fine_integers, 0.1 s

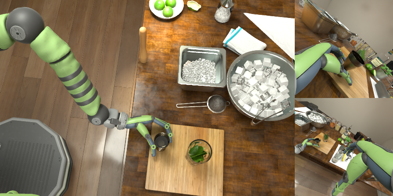R 589 -169 1339, 0 0 -100, 100 0 0, 118, tips 15 -28 141, 23 110 144, 6 110 144. L 854 65 992, 68 -67 -31, -70 -71 0, 60, tips 15 -2 145, 23 -77 144, 6 -77 144. Camera 829 -153 2035, -4 35 -93, 99 10 0
58904,-16886,133943,-22211,-22203,24,11810,1507,-2774,14082,2316,11015,14384,617,11042,14375,85433,6529,99227,20654,-8501,15007,6006,1532,-171,14543,2293,-7675,14399,581,-7678,14379

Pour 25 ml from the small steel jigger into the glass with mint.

58914,-16882,133938,-22215,-22208,18,11810,1507,-2774,14083,2316,11015,14384,617,11042,14376,85539,6338,99133,20659,-8506,15006,5195,1532,-539,14598,2294,-7175,14398,581,-7178,14379
